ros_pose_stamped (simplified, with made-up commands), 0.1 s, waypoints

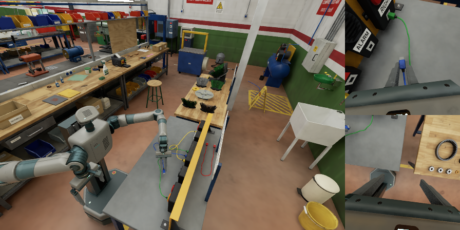R 455 -382 364, 0 0 -100, 0 -100 0, 128. L 675 74 66, 24 -44 -87, -87 -49 0, 21. Base. Camera 978 -636 1210, -27 76 -59, 93 37 5
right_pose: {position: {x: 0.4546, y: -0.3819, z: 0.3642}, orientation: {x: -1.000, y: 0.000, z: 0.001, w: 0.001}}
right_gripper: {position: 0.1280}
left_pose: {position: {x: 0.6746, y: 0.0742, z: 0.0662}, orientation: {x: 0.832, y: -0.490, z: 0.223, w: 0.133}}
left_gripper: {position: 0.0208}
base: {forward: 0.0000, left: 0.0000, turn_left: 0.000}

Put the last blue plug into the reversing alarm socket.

right_pose: {position: {x: 0.4548, y: -0.3814, z: 0.3642}, orientation: {x: -1.000, y: 0.000, z: 0.001, w: 0.001}}
left_pose: {position: {x: 0.6785, y: 0.0719, z: 0.0884}, orientation: {x: 0.880, y: -0.398, z: 0.236, w: 0.108}}
left_gripper: {position: 0.0000}
base: {forward: 0.0001, left: 0.0000, turn_left: 0.000}
